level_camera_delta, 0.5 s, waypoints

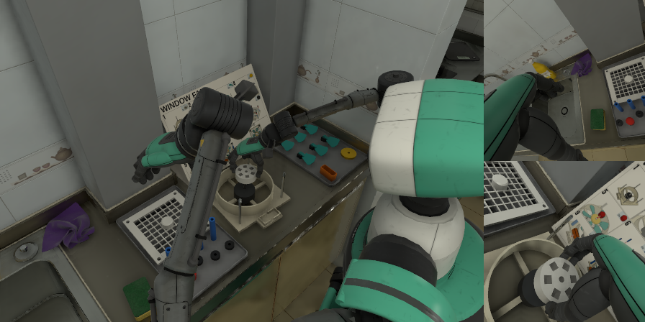R 20 819 824, 0 100 -2, -94 1 35, 62, tips 15 10 124, 24 87 125, 6 86 125, -10 42 56, -22 42 51. L -108 472 446, 0 100 0, 87 0 -49, 96, tips 15 12 123, 21 -106 124, 4 -106 125, -13 -107 122, -28 -104 102. Base. Camera 1719, 0 69 73, 100 -1 0

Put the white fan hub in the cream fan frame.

R495513503500502501485t501514499i499492500m500492499r500500501l500500500 L500500500 B500500500
